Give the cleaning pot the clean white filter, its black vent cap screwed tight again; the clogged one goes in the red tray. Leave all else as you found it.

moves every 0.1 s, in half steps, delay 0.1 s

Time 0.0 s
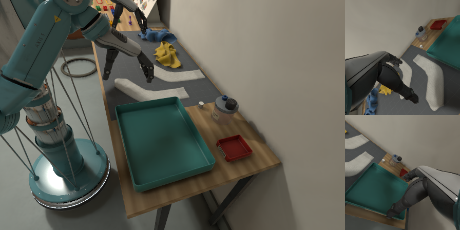C544 R477578366500600500599500516096t515488623i521606624m504606625e418573315 L465578446500600500401500484096t515512623i521394624m504394625e400583468

hold
B501496495
B504485483
B507471468
B510458454
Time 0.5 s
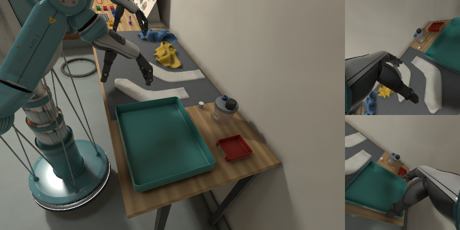C544 R477577356500600500599500511096t515488623i521606624m504606625e416573307 L469578436500600500401500489096t515512623i521394624m504394625e405583460

B512448444
B513444439
B512444438
B511448442
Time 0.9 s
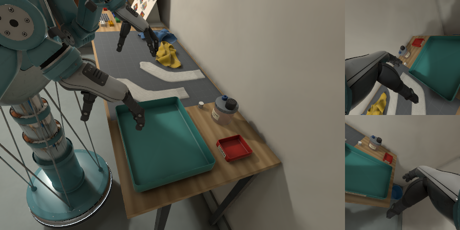C544 R474578313500600500600500493096t515488623i521606624m504606625e405573277 L481578394500600500400500507096t515512623i521394624m504394625e422583430

B510455451
B508467463
B505481478
hold
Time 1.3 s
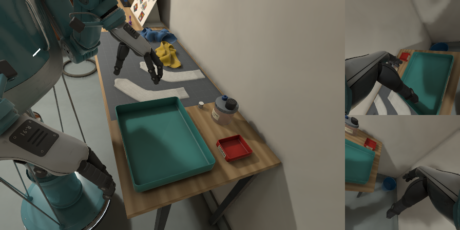C544 R468578286500600501598500481096t515488623i521606624m504606625e394573259 L483578365500600501402500519096t515512623i521394624m504394625e430583409

hold
hold
hold
hold
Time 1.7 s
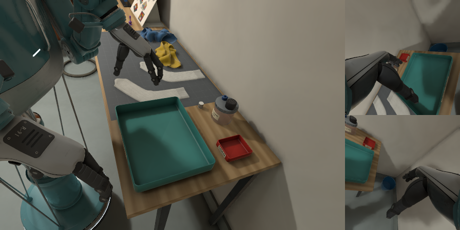C544 R468578287500600500598500481096t515488623i521606624m504606625e395573260 L483578366500600500402500519096t515512623i521394624m504394625e430583409

hold
hold
hold
R500506500 L501506498e509504509
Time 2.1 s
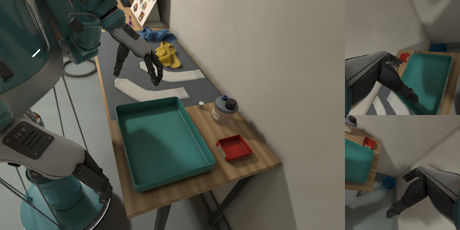C544 R468577287500600500598500481096t515488623i521606624m504606625e395573259 L483578366500600500402500519096t515512623i521394624m504394625e430583409

R500516500e500516500 L500516500e519512521
R500530500e503530499 L502530501e516526517
R500542500e501540498 L502542501e508540506
R501552498e498548499 L500552500e495550497
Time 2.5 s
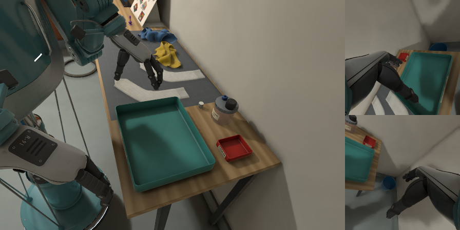C544 R468584287500600500598500481096t515488623i521606624m504606625e394578259 L484584366500600500402500519096t515512623i521394624m504394625e432588412

R501554498e497548501 L500554500e488552492
R500552500e498548499 L500550500e487550487
R500546500e503546499 L500546500e490548484
R500544500e505544498 L500544500e492548485
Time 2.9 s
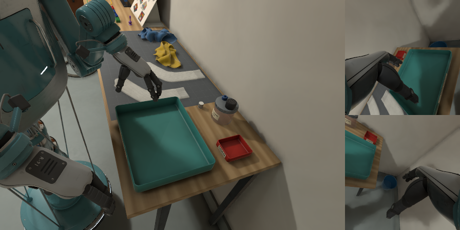C544 R468595287500600500598500481096t515488623i521606624m504606625e394588259 L483595366500600500402500519096t515512623i521394624m504394625e429599410

R500542500e505544498 L500542500e494546486
R500542500e505544498 L500542500e494546486
R500544500e505544498 L500544500e494546486
R500546500e505546498 L500546500e493548487
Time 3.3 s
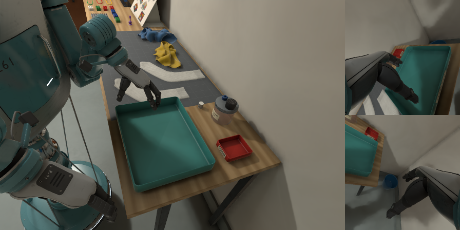C544 R468604287500600500598500481096t515488623i521606624m504606625e394598259 L484604366500600500402500519096t515512623i521394624m504394625e428609407

R500544500e505546498 L500544500e494548486
R500544500e505546498 L500548500501500503500e496546489
R500540500e507544499 L503550499e501546494
R500536500e511544496 L503546499501500503500e507544495
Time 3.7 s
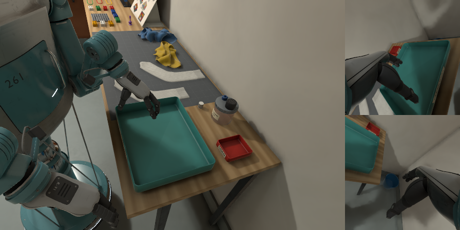C544 R468613287500600500598500481096t515488623i521606624m504606625e395608258 L484614366498600500402498519096t515512623i521394624m504394625e427619405

R500526500e515538497 L503534499e513538493
R500512500e513522497 L503518499e510522494
Re504506500 Le504506497
hold
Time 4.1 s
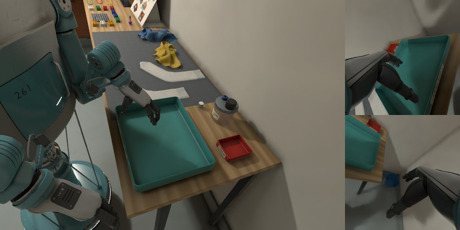C544 R468616287500600500598500481096t515488623i521606624m504606625e398613258 L484619366498600501402498519096t515512623i521394624m504394625e429625404

hold
hold
L500502500
Li500499500
Lt500505498i500494497m500497498
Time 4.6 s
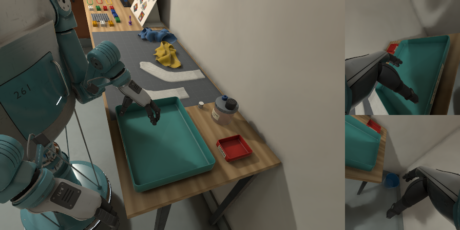C544 R468616287500600500598500481096t515488623i521606624m504606625e397613258 L484619366498600501402498519096t515512623i521394624m504394625e429625404

Lt499512494i500488494m500490494
Lt499519489i500481488m500482489
Lt501520485i500480486m500482487
Lt498513489m500489491
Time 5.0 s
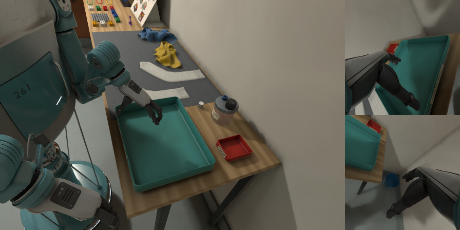C544 R468616287500600500598500481096t515488623i521606624m504606625e397613258 L484619366498600501402498519096t515530613i521378615m504378615e429625404

Lt500506493i500492492m500492493
hold
hold
R505494503500508500500t500504501i500497501m500496500 L509498509496498500500t501497503i500506505m500504504e511498514
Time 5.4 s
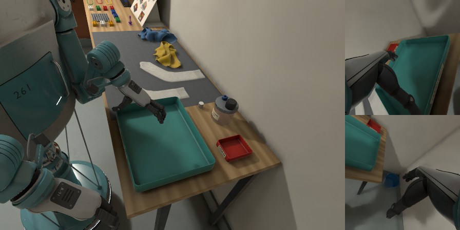C544 R468616287500600500598500481096t515488623i521606624m504606625e397613258 L484619366498600501402498519096t515536606i521370607m504370609e429625404

R508488506500516500500t500509501i500491501m500491500 L522496518491496500500t500491508i500512510m500511509e522498531
R512484511500526500500t500511501i500489501m500488500 L539496533483492498500t500489509i500513510m500512510e526500551
R517482515500532500500t500513500i500488500m500488500e562460475 L547498544477488497500t500490508i500512508m500513509e523502565
R520478517500534500500t500512500i500489500m500488500e577400420 L552500551473488495500t500492505i500507504m500506504e519502577
